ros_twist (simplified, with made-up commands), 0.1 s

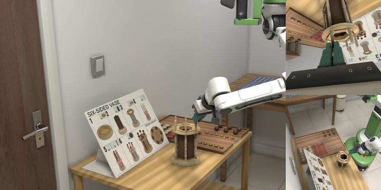R 580 326 211, 54 -40 -74, 59 81 0, 8. Base. Camera 29 1780 774, 47 -84 -28, -88 -48 -3

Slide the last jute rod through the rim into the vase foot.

twist: {linear: {x: -0.003, y: 0.004, z: -0.052}, angular: {x: 0.00, y: 0.00, z: 0.00}}
gripper: {position: 0.006}
cmd_vel: {linear: {x: 0.000, y: 0.000}, angular: {z: 0.00}}
